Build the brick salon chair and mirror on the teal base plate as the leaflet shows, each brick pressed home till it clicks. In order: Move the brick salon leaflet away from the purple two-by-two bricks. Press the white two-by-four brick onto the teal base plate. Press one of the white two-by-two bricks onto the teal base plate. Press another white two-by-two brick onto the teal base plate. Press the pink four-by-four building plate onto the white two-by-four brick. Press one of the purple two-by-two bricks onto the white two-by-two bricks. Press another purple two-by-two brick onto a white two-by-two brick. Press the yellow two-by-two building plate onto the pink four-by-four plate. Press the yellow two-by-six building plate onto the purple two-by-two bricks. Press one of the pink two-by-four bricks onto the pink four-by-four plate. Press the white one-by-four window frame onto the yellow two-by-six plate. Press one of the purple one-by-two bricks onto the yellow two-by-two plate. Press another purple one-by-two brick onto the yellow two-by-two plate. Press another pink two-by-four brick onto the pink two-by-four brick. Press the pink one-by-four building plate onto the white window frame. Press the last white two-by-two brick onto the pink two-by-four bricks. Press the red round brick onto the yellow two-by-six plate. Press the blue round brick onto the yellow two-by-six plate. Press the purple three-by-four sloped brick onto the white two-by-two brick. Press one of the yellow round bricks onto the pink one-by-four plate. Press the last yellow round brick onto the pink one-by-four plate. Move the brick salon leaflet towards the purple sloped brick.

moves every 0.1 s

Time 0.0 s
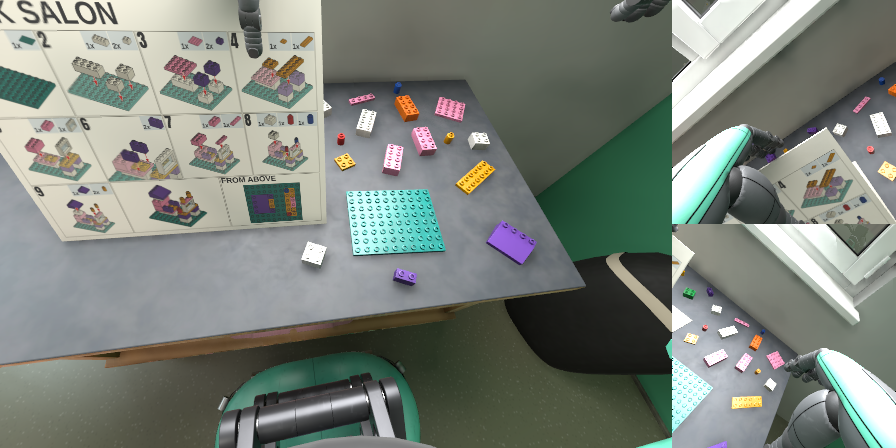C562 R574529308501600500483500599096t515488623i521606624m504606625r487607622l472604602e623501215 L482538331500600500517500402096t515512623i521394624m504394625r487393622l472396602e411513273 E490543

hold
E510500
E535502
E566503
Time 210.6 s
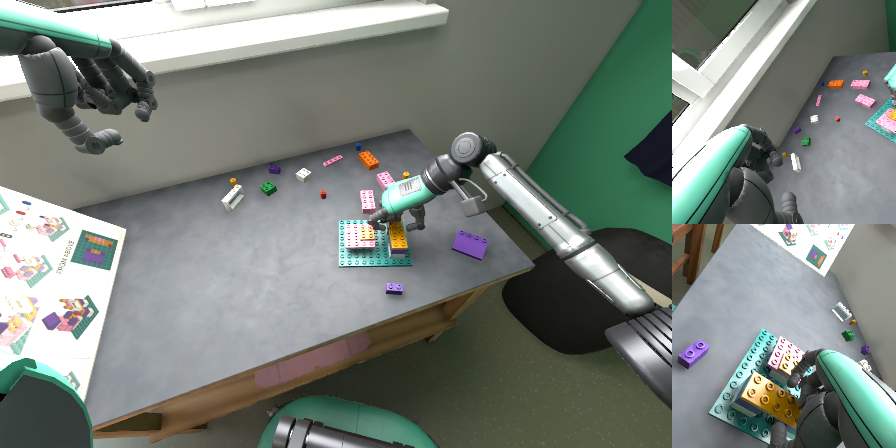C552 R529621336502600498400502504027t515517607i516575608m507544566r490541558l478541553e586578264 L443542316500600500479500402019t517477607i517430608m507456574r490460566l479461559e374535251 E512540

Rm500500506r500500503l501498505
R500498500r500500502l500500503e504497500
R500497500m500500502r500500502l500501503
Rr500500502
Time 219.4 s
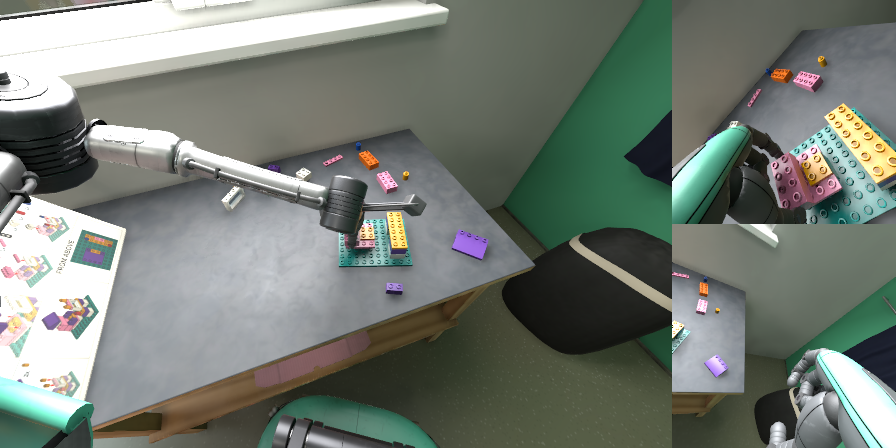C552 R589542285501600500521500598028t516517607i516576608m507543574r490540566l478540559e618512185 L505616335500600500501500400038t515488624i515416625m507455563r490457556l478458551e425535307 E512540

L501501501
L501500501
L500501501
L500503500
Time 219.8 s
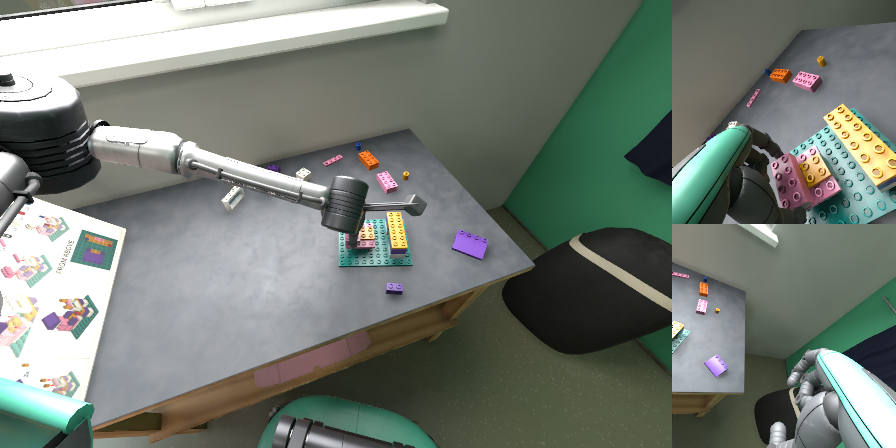C552 R589542285501600500521500598028t516517607i516576608m507543574r490540566l478540559e618512185 L505616335500600500501500400038t515488624i515416625m507455563r490457556l478458551e425536307 E512540

hold
L500501500
Lt503477497
R500500500
hold
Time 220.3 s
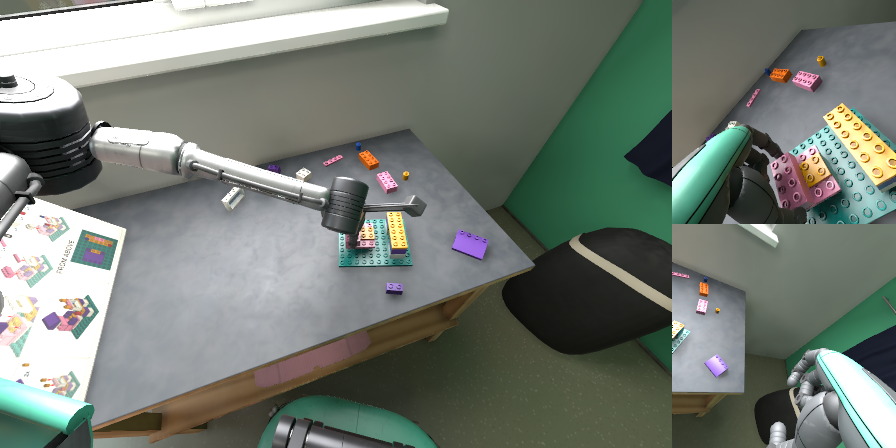C552 R589542285501600500521500598028t516517607i516576608m507543574r490540566l478540559e618512185 L505617335500600500501500400038t515489624i515416625m507455563r490457556l478458551e426536307 E512540

hold
L500500500500501500500
L500500500
L501501500
L501502500
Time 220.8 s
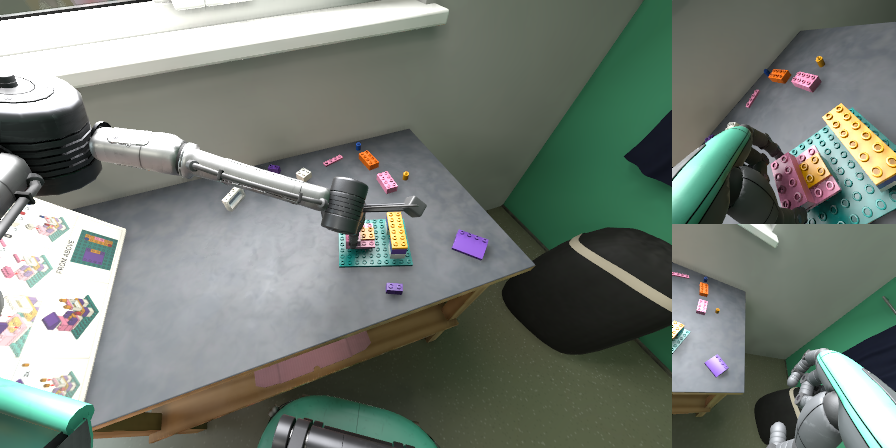C552 R589542285501600500521500598028t516517607i516576608m507543574r490540566l478540559e618512185 L505617336500600500500500400038t516489624i515416625m507455563r490457556l478458551e426536307 E512540

L500503500
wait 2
L500503500t503467493i503533493
L500505500t503464492i503535492
L500507500
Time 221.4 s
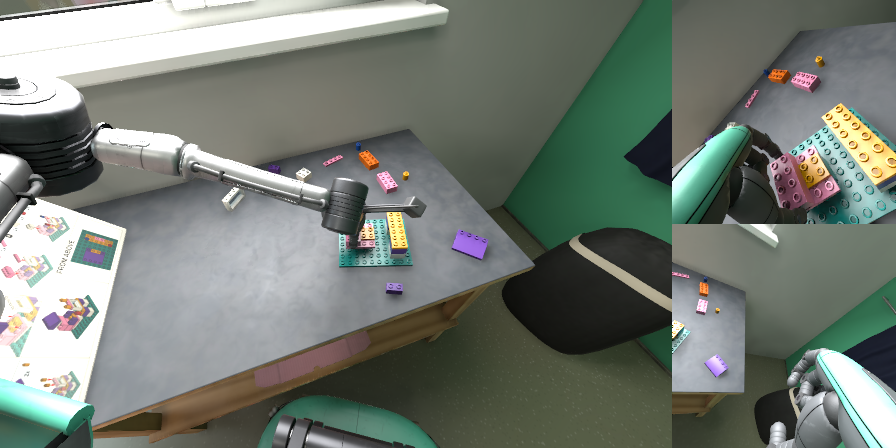C552 R589542285501600500521500598028t516517607i516576608m507543574r490540566l478540559e618512185 L505617336500600501500501400038t515489624i514417625m507455563r490457556l478458551e426537307 E512540

L499509500t503465492i504534493
L499511500t503466493i504532494
L499513500t503468493i504531494
L499514500t503470494i503529495
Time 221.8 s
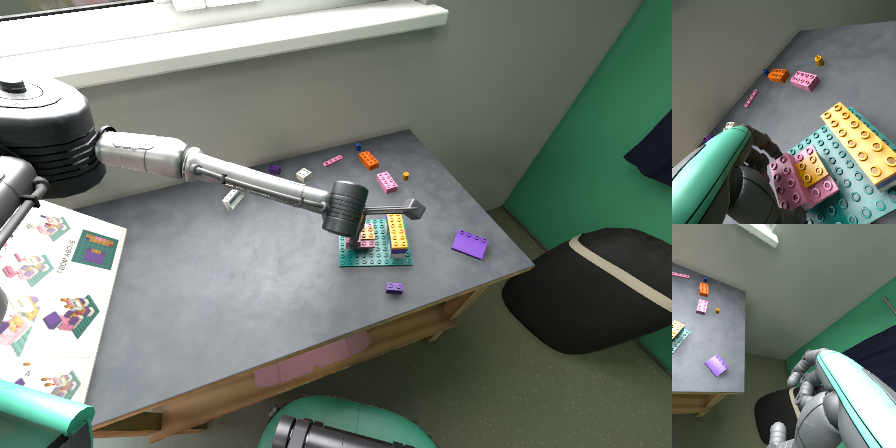C552 R589542285501600500521500598028t516517607i516576608m507543574r490540566l478540559e618512185 L506618336500600501500501400038t515489624i514417625m507455563r490457556l478458551e426538307 E512540

L499515499t502471495i503528496
L499514499t502472495i503526496
Lt502474496i503525497
Lt502476497i503524497
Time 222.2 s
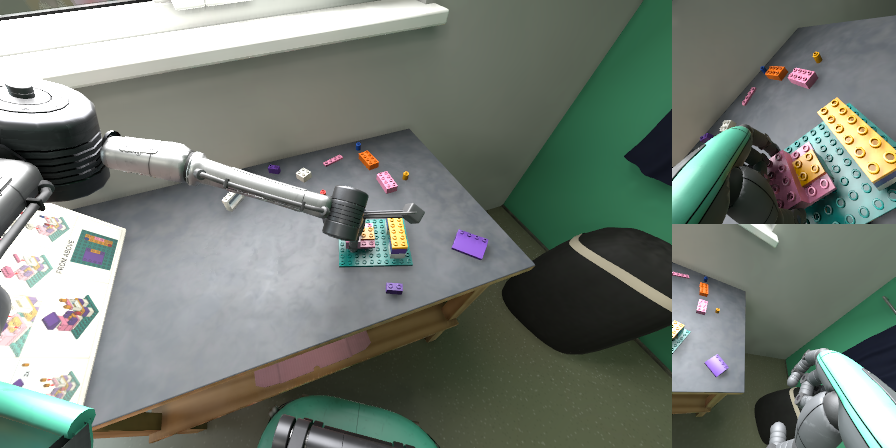C552 R589542285500600500521500598028t516517607i516576608m507543574r490540566l478540559e618512185 L505620336500600501500501400038t515489624i515417625m507455563r490457556l478458551e426539307 E512540

Lt502475496
Lt502473496i502526496
L499505500e502498501
L499503500t502471495i503528495
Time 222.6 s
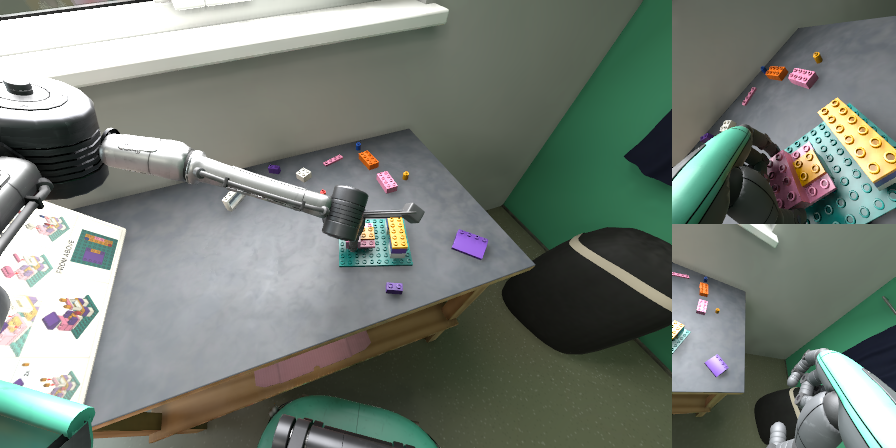C552 R589542285500600500521500598028t516517607i516576608m507543574r490540566l478540559e618512185 L505620336500600501500501400038t515489624i514417625m507455563r490457556l478458551e427538307 E512540

L499502499
L499501500t501478497i502521497
Lt500493500i500507500
Lt500501500i499500500
Lt500501500i500499500
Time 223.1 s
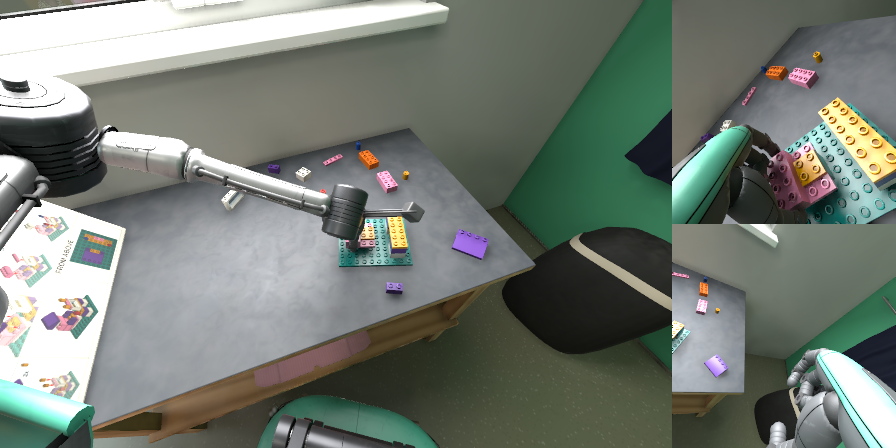C552 R589542285501600500521500598028t516517607i516576608m507543574r490540566l478540559e618512184 L505620336500600501500501400041t515491624i514415625m507455563r490457556l478458551e426537307 E512540

Lt500501500i500498500
Lt500502500i500498500
Lt500506500i500495500m500500502r500501501l500501501
Li500495500m500501506r500501502l501502503
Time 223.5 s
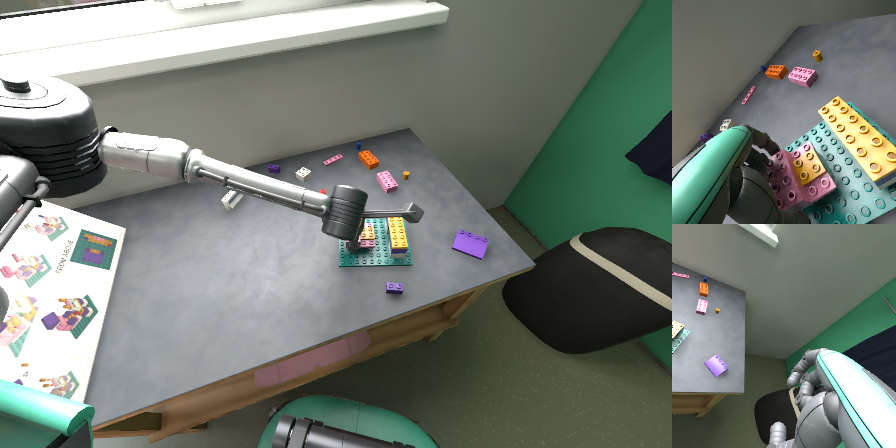C552 R589542285501600500521500598028t516517607i516576608m507543574r490540566l478540559e618512184 L505620335500600500500500400047t515495624i514411625m507455564r490458556l478459551e427537307 E512540

Li501498500r500502506l500502505
Lt500501500m500500506r500501504
Lm500500506r500503504
Lr500502503l501500502
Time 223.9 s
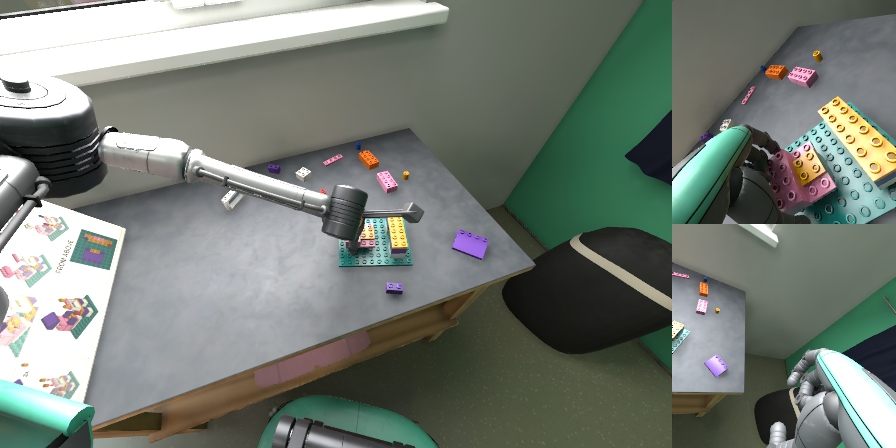C552 R589542285501600500521500598028t516517607i516576608m507543574r490540566l478540559e618512184 L505620335500600500500500400049t515497624i515410625m507456572r490460562l478461556e427537307 E512540

Lr500501503
L500499499l501500502
L500497499t500502500i500497500r500500502l500500502
L499487501r500500502
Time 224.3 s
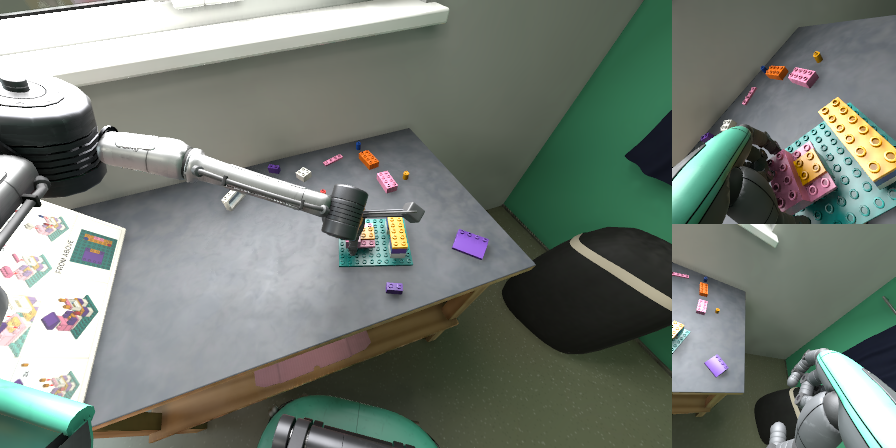C552 R589542285501600500521500598028t516517607i516576608m507543574r490540566l478540559e618512184 L505619335500600500500500400050t515498624i515409625m507456574r490461565l479461559e426537307 E512540

L495477502500501500500r500499501
L483473508500503500500r500499501l500500501
L469474514500505500500e464483485
L458482519499507500500e456486479
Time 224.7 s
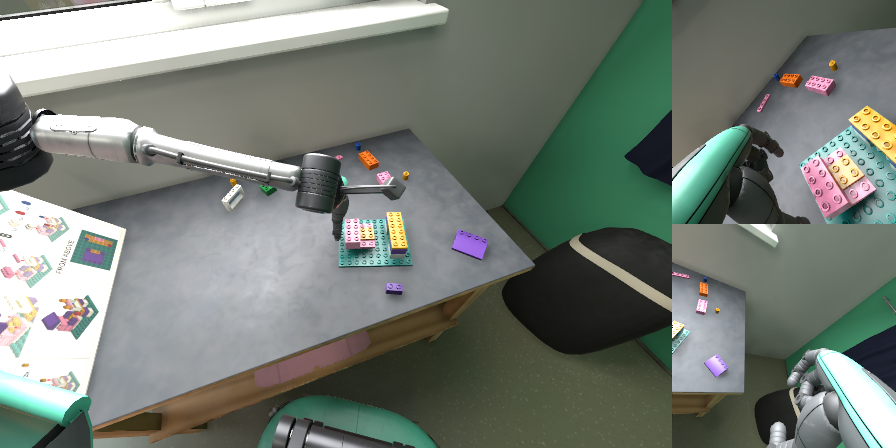C552 R589542285500600500521500598028t516517607i516576608m507543574r490540566l478540559e618512184 L496608340500600501494501400052t515499624i515408625m507456574r490460566l478461560e417532303 E512540

L452491521499508500500e456493475
L450497522500507500500e457499472
L450497524501507500500e462499471
L449499523500508500500e467501471
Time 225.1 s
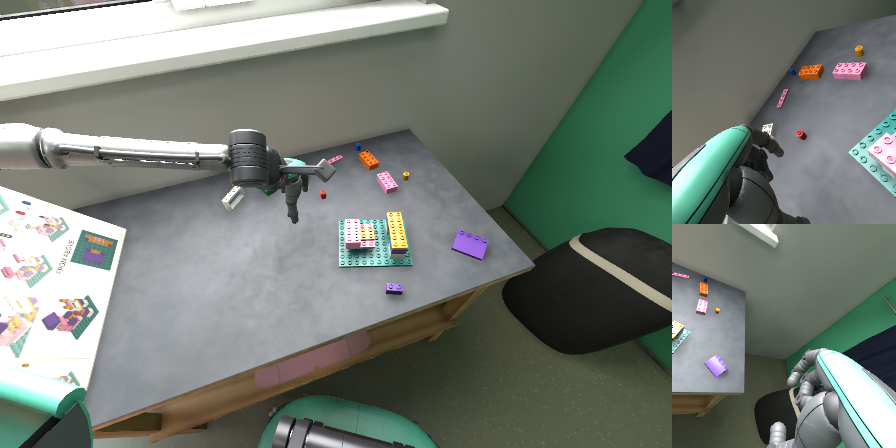C552 R589542285500600500521500598028t516517607i516576608m507543574r490540566l478540559e618512184 L474607350500600500483500401052t515499624i515408625m507456574r490460566l478461560e398530292 E512540

L449498523500508500500e473502473
L450498523500507500500
L450499523500507500500
L450498523500508500500
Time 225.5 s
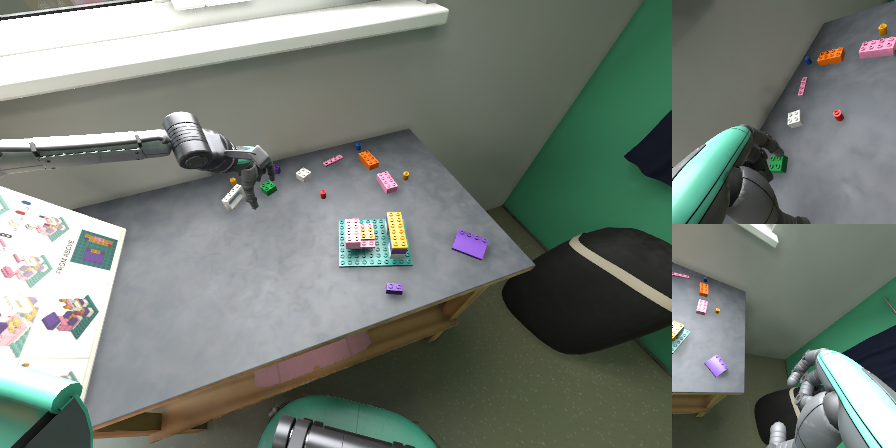C552 R589542285500600500521500598028t516517607i516576608m507543574r490540566l478540559e618512184 L452606360500600500472500404052t515499624i515408625m507456574r490460566l478461560e388531280 E512540

L450498523500508500500
L451501523500507500500
L455504521501507501500
L468510515501505501500e501501502
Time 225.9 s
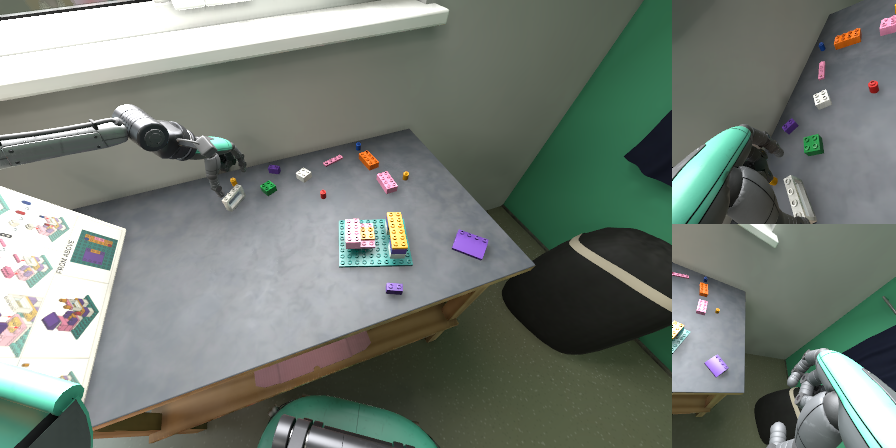C552 R589542285501600500521500598028t516517607i516576608m507543574r490540566l478540559e618512184 L432607369500600500462500407052t515499624i515408625m507456574r490460566l478461560e385533276 E512540

L481515508500503500500
L491510504
hold
hold
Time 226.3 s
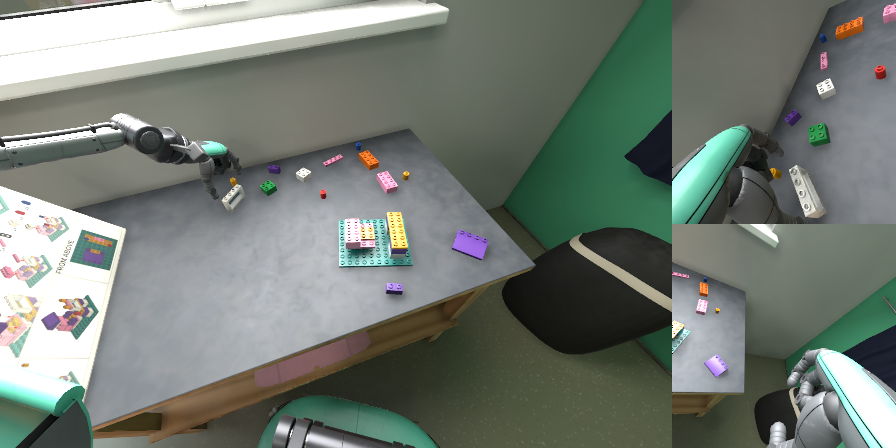C552 R589542285501600500521500598028t516517607i516576608m507543574r490540566l478540559e618512184 L428611371500600500460500408052t515499624i515408625m507456574r490460566l478461560e385533277 E512540

hold
hold
L499510500
L498520501
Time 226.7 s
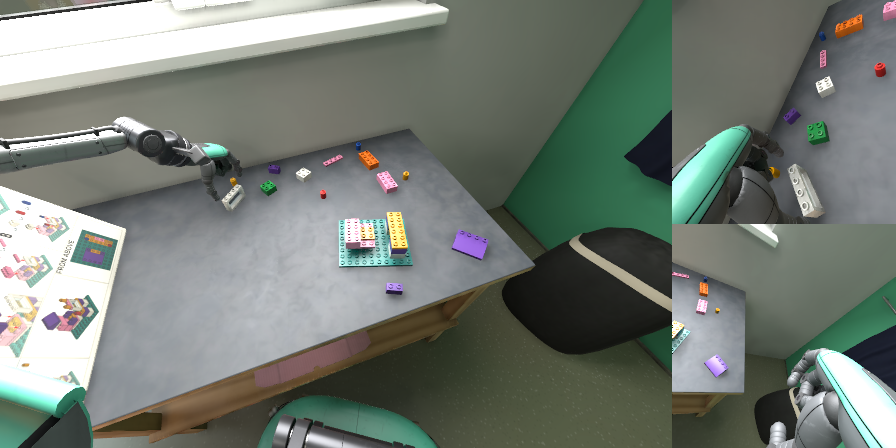C552 R589542285501600500521500598028t516517607i516576608m507543574r490540566l478540559e618512184 L428612371500600500461500408052t515499624i515408625m507456574r490460566l478461560e385534277 E512540

L498523500
L499519500
L500511500
hold
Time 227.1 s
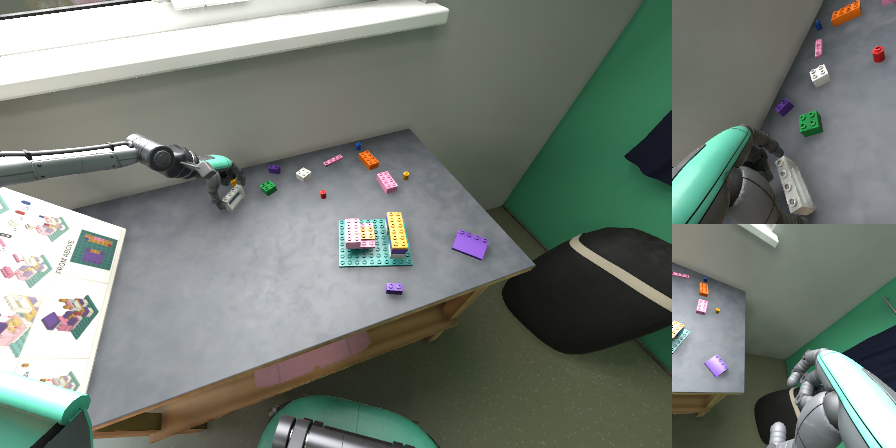C552 R589542285501600500521500598028t516517607i516576608m507543574r490540566l478540559e618512184 L428621371500600500461500408052t515499624i515408625m507456574r490460566l478461560e387536279 E512540

hold
Lt500497500i500504500
Lt500491500i500509500
Lt500488500i500513500
Lt500497500i500503500
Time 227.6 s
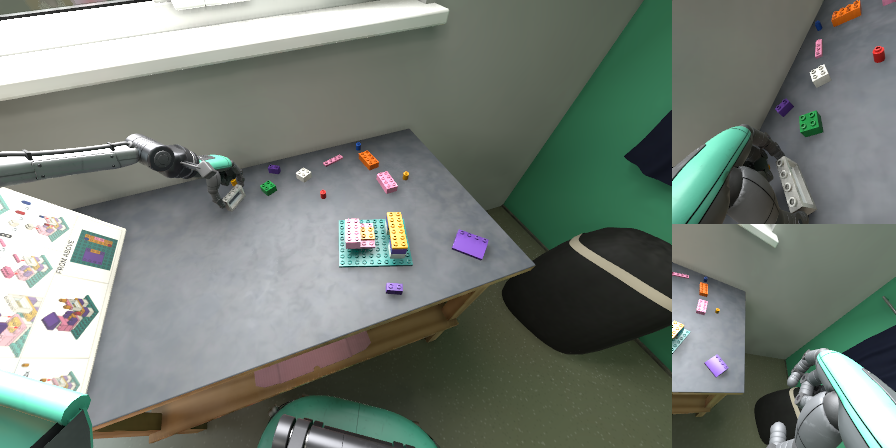C552 R589542285501600500521500598028t516517607i516576608m507543574r490540566l478540559e618512184 L428620371500600500461500408041t515492624i515416625m507456574r490460566l478461560e387535279 E512540

Lt500490500i500510500m500500499r500500498l501500498
Lt501481498i501518498m500500497r500500497
Lt502476497i502523497l501500497
Lm500500497r500500497
Lt501476496i502525496m500500497r500500497l500500497
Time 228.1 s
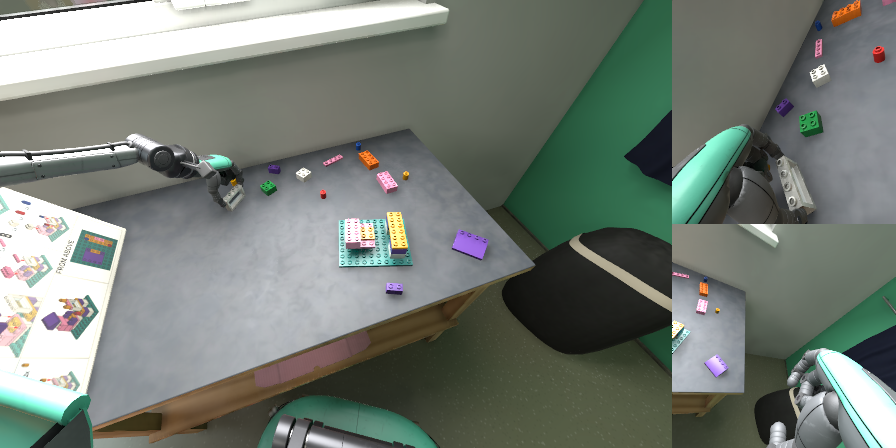C552 R589542285501600500521500598028t516517607i516576608m507543574r490540566l478540559e618512184 L428620371500600500461500408038t515490624i515417625m507456571r490460563l479461557e387535279 E512540

Lm500500497
Lm500500497r500500497l500500498
L500498499t501476497m500500497l500499498
L502487499m500500497r500500497l500499498
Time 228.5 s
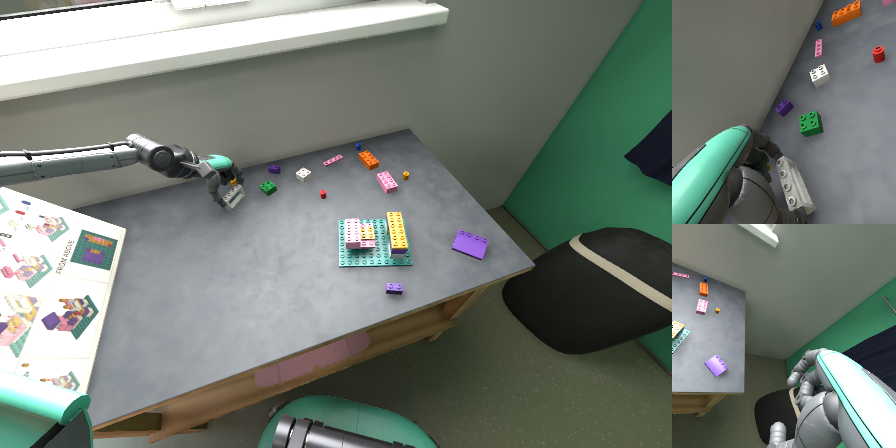C552 R589542285501600500521500598028t516517607i516576608m507543574r490540566l478540559e618512184 L428620371500600500461500408038t515490624i514417625m507456567r491460560l479460554e387535279 E512540

L507474498500499500500
L522469492500497500500m500500497r499499498l500499498
L539472486500495500500
L550480483500494500500
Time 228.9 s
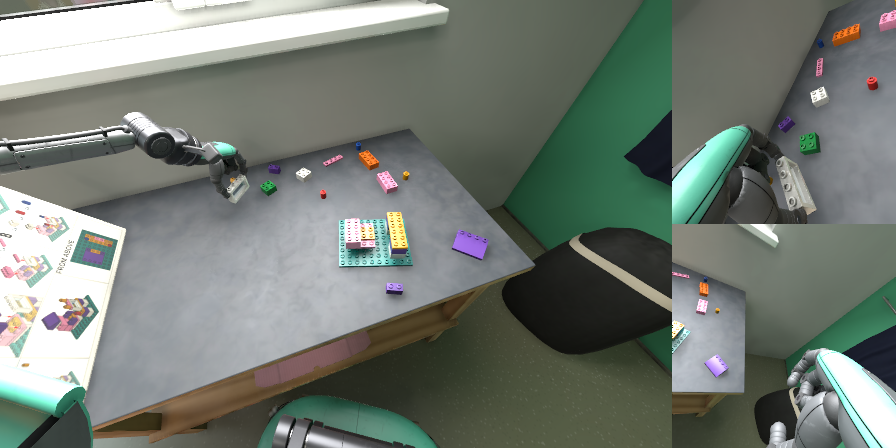C552 R589542285501600500521500598028t516517607i516576608m507543574r490540566l478540559e618512185 L437609368500600500464500407038t515490624i514417625m507456563r490459557l478459552e385533277 E512540

L556489482500494500500m500499499r500498499l500499499
L558494481500493500500
L558495480499493500500
L558495480499494500500e525494527
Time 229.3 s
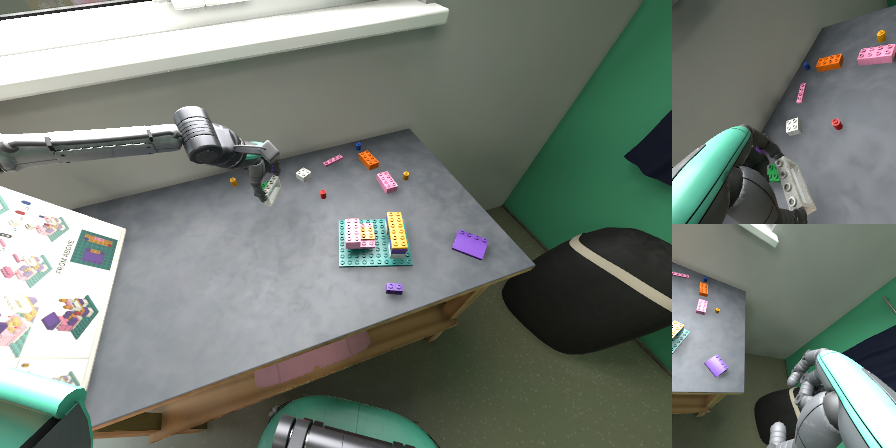C552 R589542285501600500521500598028t516517607i516576608m507543574r490540566l478540559e618512184 L462605359500600500474500404039t515490624i514417625m507455562r490458556l478458551e391532284 E512540

L558495480500494500500e530493529
L558494480500493500500e535495530
L558495480500493500500e540497530
L558495480500494500500e544497528
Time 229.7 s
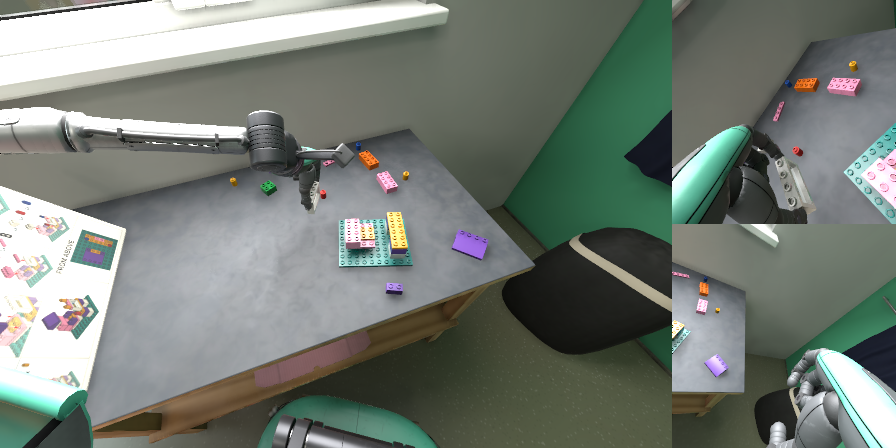C552 R589542285501600500521500598028t516517607i516576608m507543574r490540566l478540559e618512185 L484603352500600500482500402039t515490624i514417625m507455562r490458556l478458551e406529297 E512540

L558495480500494499500e547498525
L558495480500494499500e551499522
L558495480500494500500e556500519
L556496481500494500500e557502514
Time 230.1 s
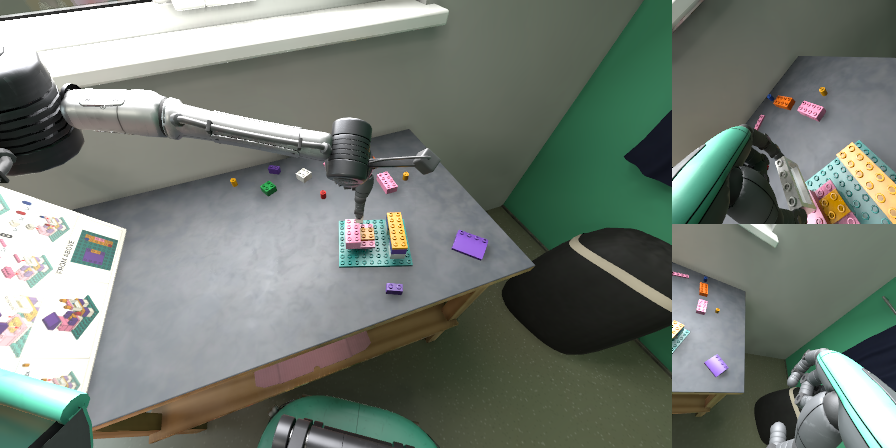C552 R589542285501600500521500598028t516517607i516576608m507543574r490540566l478540559e618512185 L513601342500600500492500400039t515490624i514417625m507455562r490458556l478458551e428529307 E512540

L552500482500494500500e555504509
L540507486500496500500
L525514491500497500500
L512510496
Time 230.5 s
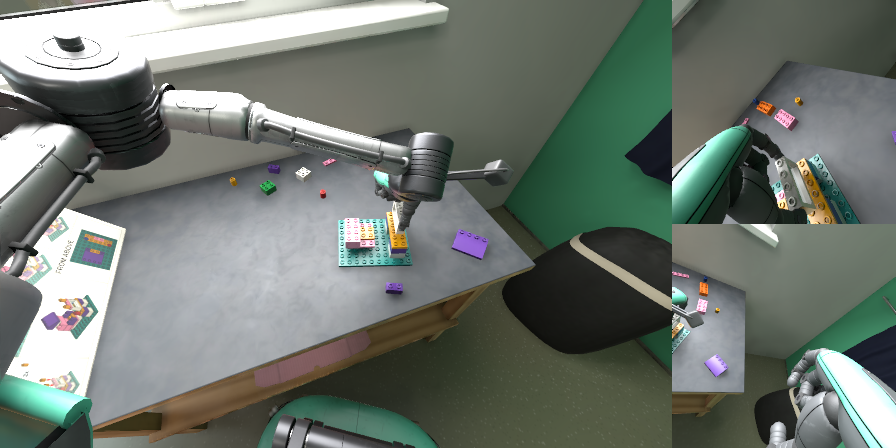C552 R589542285501600500521500598028t516517607i516576608m507543574r490540566l478540559e618512184 L530604336500600500500500400039t515490624i514417625m507455562r490458556l478458551e447532310 E512540

hold
hold
hold
hold
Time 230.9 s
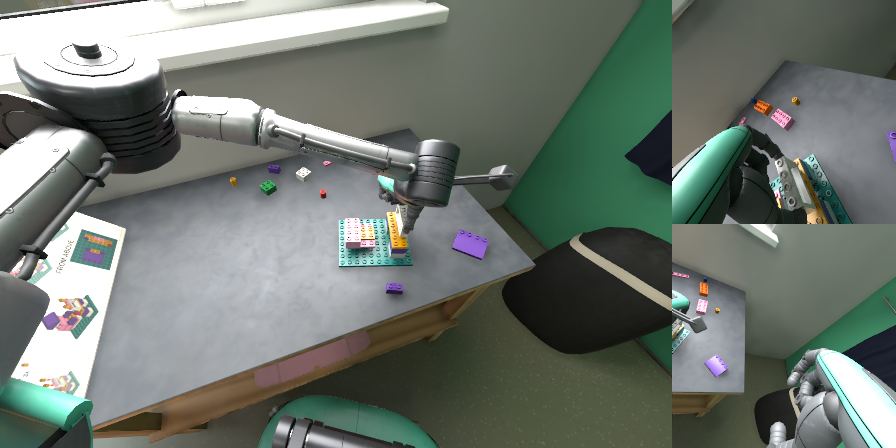C552 R589542285501600500521500598028t516517607i516576608m507543574r490540566l478540559e618512184 L531604336500600500500500400039t515490624i514417625m507455562r490458556l478458551e448532310 E512540

hold
L500501500
L500503500500501499500t500476496r500499500
L500504500
L499503500500500499500
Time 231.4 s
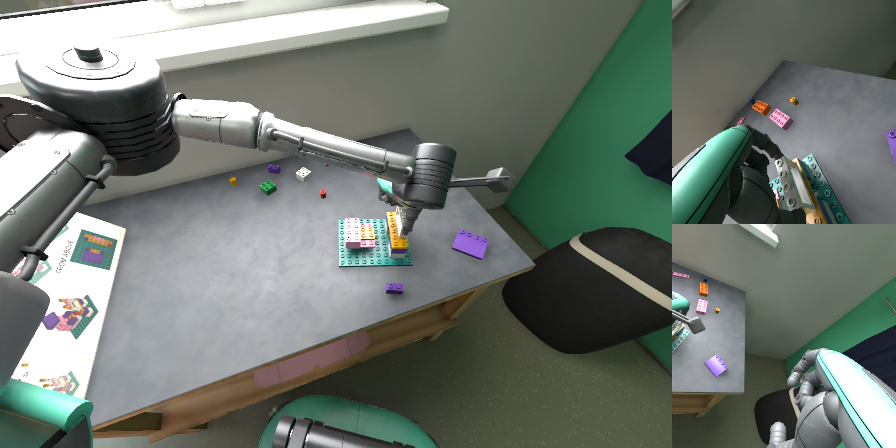C552 R589542285501600500521500598028t516517607i516576608m507543574r490540566l478540559e618512184 L531606336501600500499500400039t514490624i514417625m507455562r490457556l478458551e448533310 E512540

L500503500500500499500
L500504499
hold
hold
